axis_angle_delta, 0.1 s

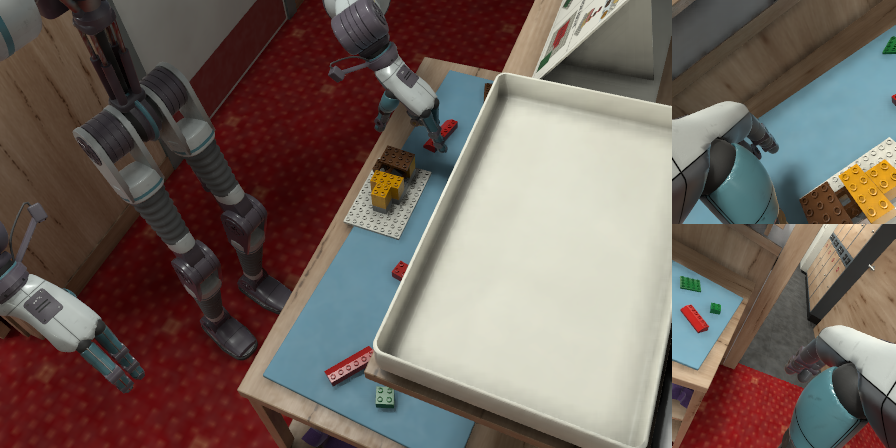R 428 -436 249, 1 1 -100, 100 1 1, 119, tips 21 -14 152, 30 130 154, 6 130 155. L 512 271 140, -2 -1 -100, -99 -15 2, 85, tips 22 14 152, 22 -129 153, 8 -55 93. Base. Camera 1047 -470 1096, -44 40 -80, 78 62 -12

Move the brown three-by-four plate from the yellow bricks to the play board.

right position: 0.0 0.0 0.0; thumb: 0.0 0.0 0.0; index: 0.0 0.0 0.0
left position: -0.3 -0.3 -0.5; rotation: 0.17 0.90 0.41 1.2; gripper: 7.7; thumb: 0.0 -0.9 0.2; index: 0.0 0.9 0.2; middle: 0.0 0.0 0.0
base: 0.0 0.0 0.0
